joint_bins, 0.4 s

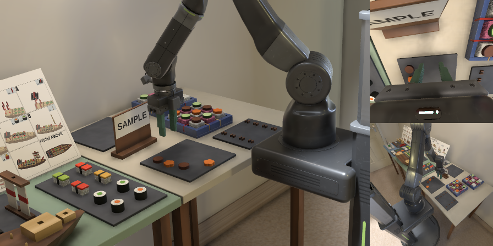R joints -28 43 102 -1 35 29, 467 141 73, 0 0 -100, 0 -100 0, 38. Torso joints 491. Base. Camera -763 1358 800, 64 -67 -38, -74 -67 -6

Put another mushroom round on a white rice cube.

91 135 125 128 124 165 88 128 128 128 128
